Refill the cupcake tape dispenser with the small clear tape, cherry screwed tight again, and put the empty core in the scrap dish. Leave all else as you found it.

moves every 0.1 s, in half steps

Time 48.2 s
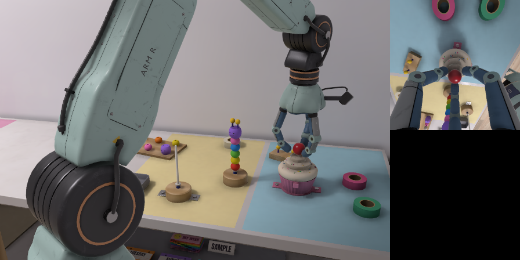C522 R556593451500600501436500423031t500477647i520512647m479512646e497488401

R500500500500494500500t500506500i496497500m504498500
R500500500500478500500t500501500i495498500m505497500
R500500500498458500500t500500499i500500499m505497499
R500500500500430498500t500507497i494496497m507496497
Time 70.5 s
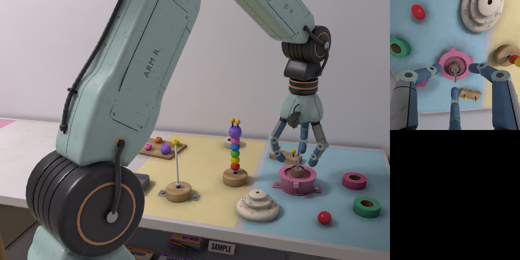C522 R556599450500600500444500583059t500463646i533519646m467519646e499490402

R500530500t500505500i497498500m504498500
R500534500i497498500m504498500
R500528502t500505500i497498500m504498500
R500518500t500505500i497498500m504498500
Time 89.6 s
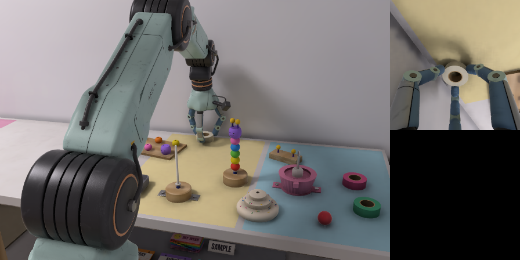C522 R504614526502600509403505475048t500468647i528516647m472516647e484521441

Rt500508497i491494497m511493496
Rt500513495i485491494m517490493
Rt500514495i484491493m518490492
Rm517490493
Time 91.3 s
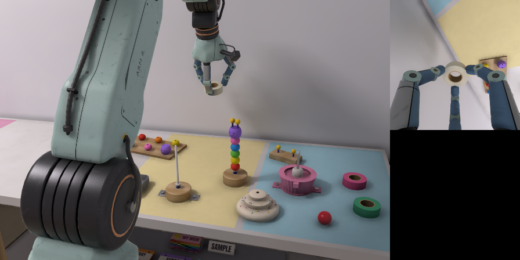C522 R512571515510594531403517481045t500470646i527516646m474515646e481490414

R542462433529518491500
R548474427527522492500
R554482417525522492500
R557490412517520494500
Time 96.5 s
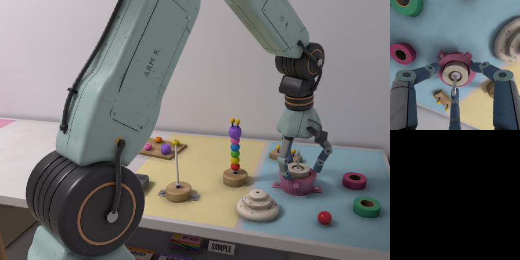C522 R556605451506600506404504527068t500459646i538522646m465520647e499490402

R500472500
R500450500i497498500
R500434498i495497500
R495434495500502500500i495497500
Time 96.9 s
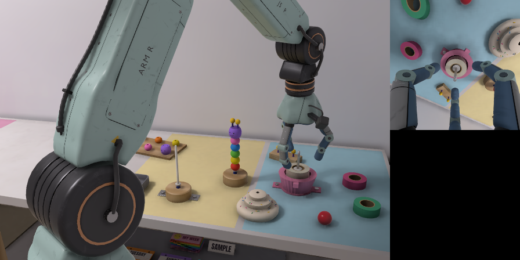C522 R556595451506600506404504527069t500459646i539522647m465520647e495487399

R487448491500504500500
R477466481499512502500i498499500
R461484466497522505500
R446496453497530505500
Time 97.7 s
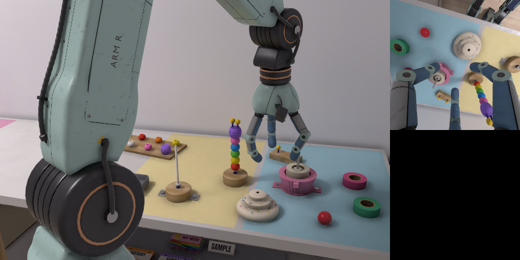C522 R538588435503600501420501560066t500459646i536520647m465520647e480478387

R459530465497524505500
R466542471497516503500
R477552481
R485550487
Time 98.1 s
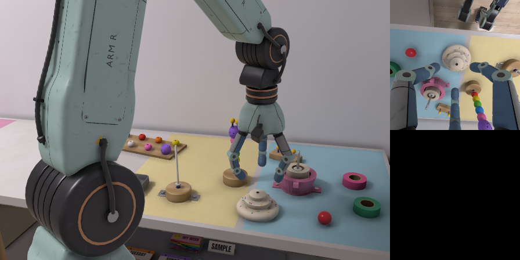C522 R530597429501600500428501569066t500459646i536520647m465520647e479477386

R492536494
R498520499
R500510500
hold
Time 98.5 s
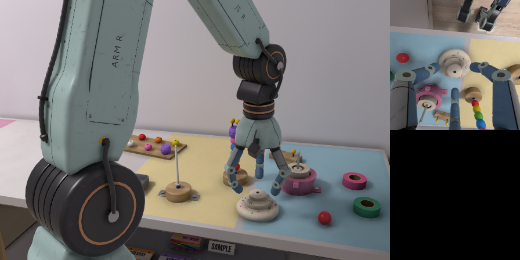C522 R529602428501600500428501569066t500459646i536520647m465520647e481478388

hold
hold
R500512500
R502524500
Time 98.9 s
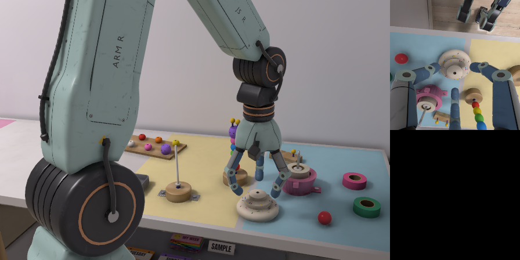C522 R529604428500600499428501569066t500459646i536520647m465520647e482478388

R502532501
R500534502
R500528502
R500518500
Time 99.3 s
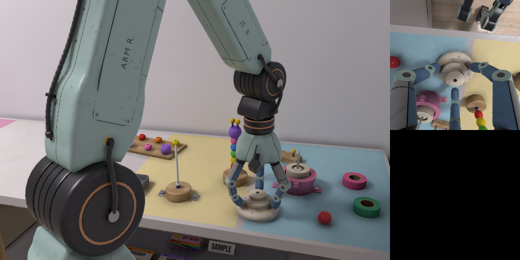C522 R529610428501600500428501569066t500459646i536520647m465520647e486481392

hold
R500502500
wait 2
Rt500505500i495498500m504497500
hold
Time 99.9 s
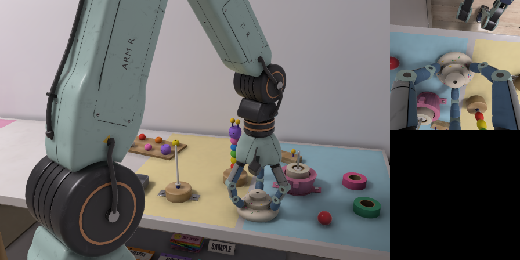C522 R529611428501600500428501569062t500461646i534520647m466519647e486481392

Rt500505500i495497500m504498500
Rt500505500i495497500m505498500
Rt500505500i495497500m505498500
Rt500499500i500499500m504497500
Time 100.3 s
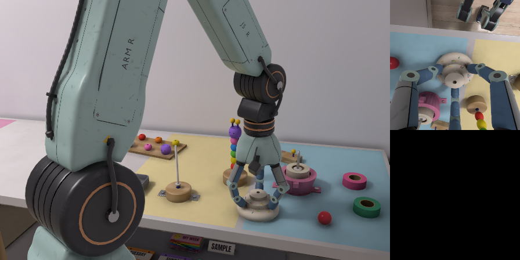C522 R529611428501600500428501569054t500465647i531518647m470517647e486481392

Rt500503499i495497498m504498499
Rt500509497i489493496m510494496
Rt500515496i483490494m516491494
Rt500515496i483490494m517491494
R500498500
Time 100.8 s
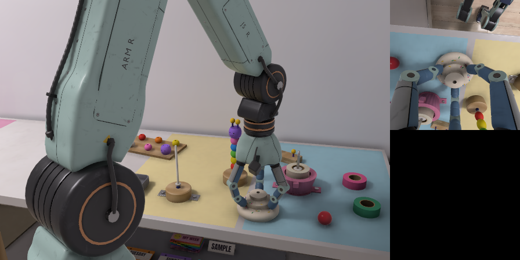C522 R529611428500600500428501569051t500466646i529517646m472516646e486481392

R500484500
R500466500i484490494
R502440500
R505420503
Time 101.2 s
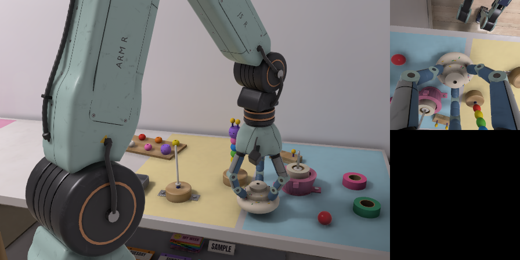C522 R530603428501600500428501569051t500467646i529517646m472517646e482479388

R513410511
R526412523500498502500
R542428537
R557450550
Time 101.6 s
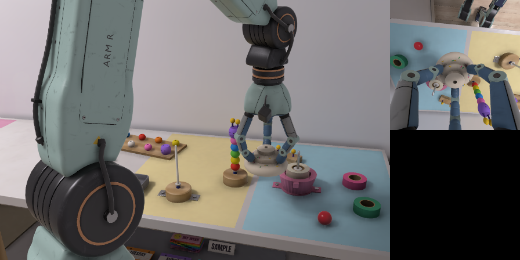C522 R535585433500600500427500569051t500467646i529517646m472517646e478477385

R567474558
R572490559
R566500554
R556506546
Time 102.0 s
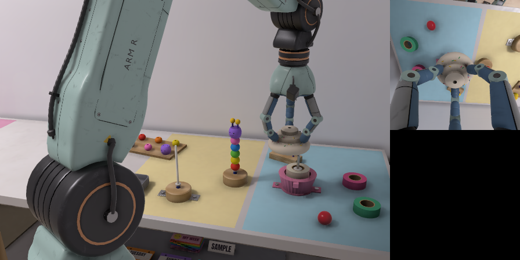C522 R550582445499600499427500569051t500467646i529517646m472517646e489483394

R538520532
R523532519
R511532510
R503524503i485489494m516490494
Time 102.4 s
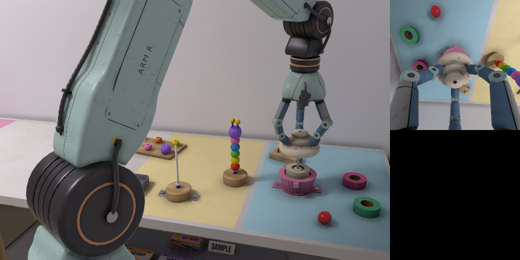C522 R556587451500600500427500569051t500467646i529517646m472517646e496487399

R500514500502498500500
hold
hold
hold
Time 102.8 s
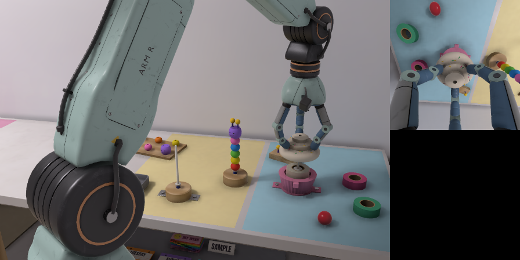C522 R556589451500600501427500568051t500466646i529517646m472517646e496487400

R498502499
R500506498
R500510500
R500510500
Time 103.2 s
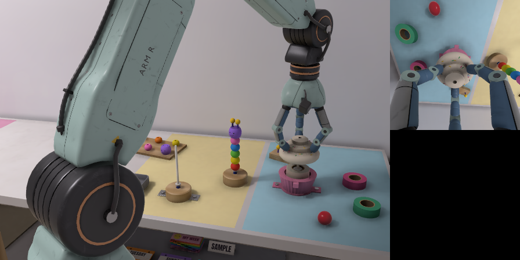C522 R556591450500600500427499568051t500466646i529517646m472517646e496488400

R500510500
R500510500
R500510500
R500510500
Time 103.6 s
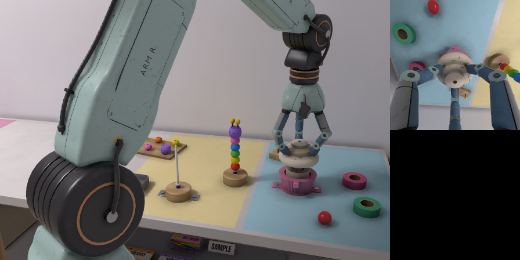C522 R556593450500600501427500568051t500466646i529517646m472517646e497488400

R500510500
R500512500
R500512500
R500510500
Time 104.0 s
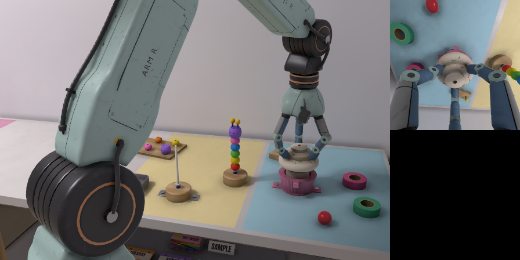C522 R556595450500600501427500568051t500466646i529517646m472517646e498489401

R500510500m515489494
R500510500
R500510500
R500510500
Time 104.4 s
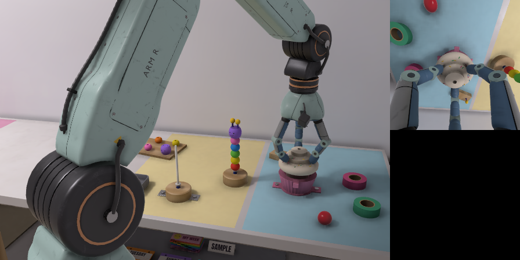C522 R556598450500600501427499568051t500466646i529517646m471516646e498489402

R500510500
R500510500
R500510500
R500510500
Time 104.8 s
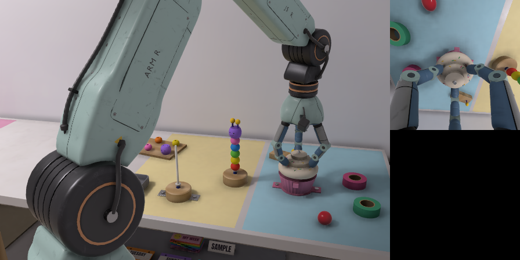C522 R556600451500600501427500568051t500466646i529517646m471516646e499490402

R500510500
R500508500
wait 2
Rt500510497i489492497m512492496
Rt500504499i496497499m504497499
Rt500499500i501501500m499501500
Rt500497500i503502500m497502500
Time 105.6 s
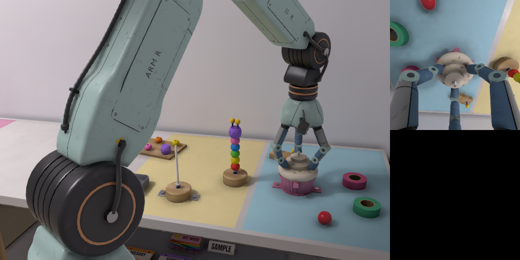C522 R556601450500600500427500568053t500465647i529517646m470517647e500491403

Rt500495500i504502500m496502500
Rt500494500i506503500m494503500
Rt500496500i504502500m496503500
Rm498502500
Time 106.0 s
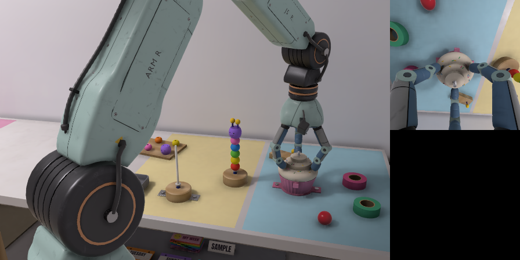C522 R556601451500600501427500568065t500459647i535520646m465520647e500491403

hold
hold
R500494500500502500500
R500480500500506500500
R500464498500508500500
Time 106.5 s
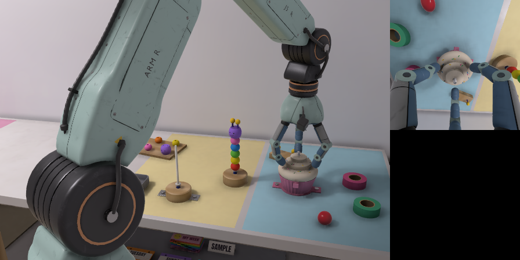C522 R556598451500600501429500570066t500459647i535521646m465520647e499490402

R501448496500512500500
R502442489500516500500
R504456472498516500500
R507476451498518500500
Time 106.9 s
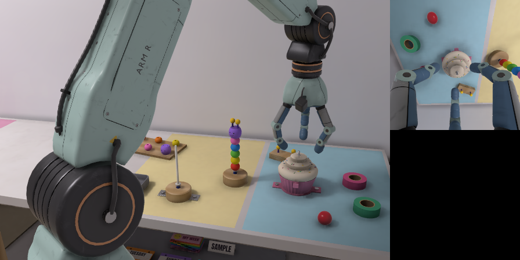C522 R556588446500600500437500578066t500459647i535521646m465520647e495486398

R511492425500522500500
R513498407500524500500
R514508402500528500500
R515522406498530500500
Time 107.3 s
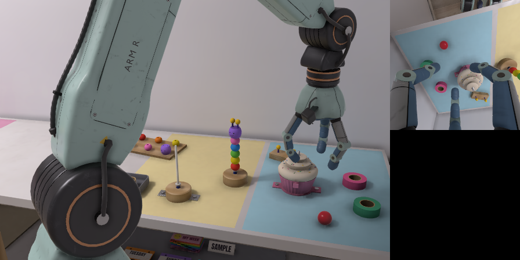C522 R559589427500600501454499589066t500459647i535521646m465520647e492482391

R513544423498530500500
R509560442498528500500
R506566466498522500500
R503560485500516500500
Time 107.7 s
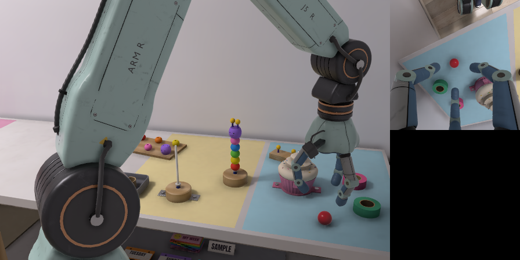C522 R561601416500600500471500596066t500459647i535521646m465520647e496484390

R501546494500512498500
R500528498500508498500
R500514500
R500506502
